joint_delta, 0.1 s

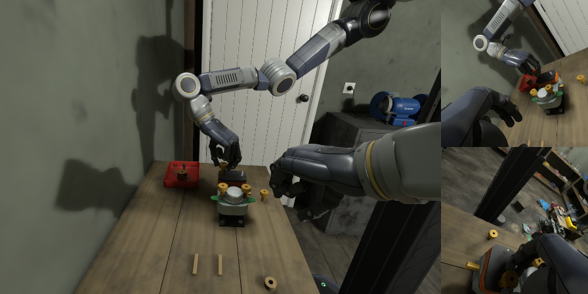R joints -8 57 -33 27 52 -109 -138, 486 -46 136, 0 0 -100, -95 31 0, 23, tips 15 28 124, 24 65 126, 6 65 125, -10 40 66, -21 39 59. L joints 87 18 -58 102 71 -97 -70, 397 246 226, 15 -27 -95, -47 82 -31, 32, tips 15 -23 124, 24 -70 126, 7 -70 125, -10 -40 66, -21 -39 60. Torso joints 785. Base. Camera 534 518 430, -6 -92 -39, -100 4 6

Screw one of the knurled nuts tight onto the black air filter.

R481518485468491493442494t500502500i500499499m500496500r500500500l500500500 L499500500500500500500501t500500500i500500500m500500500r500500499l501500500 B500500500
